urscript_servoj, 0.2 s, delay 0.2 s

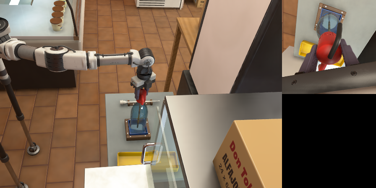R joints 35 103 -103 47 108 -89 64, 910 -141 287, 0 -1 -100, 80 59 -1, 45. Torso joints 673. Camera 810 -1041 1196, 8 70 -71, 100 -2 8
servoj([0.6031, 1.7922, -1.8050, 0.8125, 1.8869, -1.5621, 1.1158])
rq_move(151)
set_torso([0.673])

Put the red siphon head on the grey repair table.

servoj([0.6053, 1.7598, -1.7281, 0.8024, 1.8147, -1.5975, 0.1788])
rq_move(174)
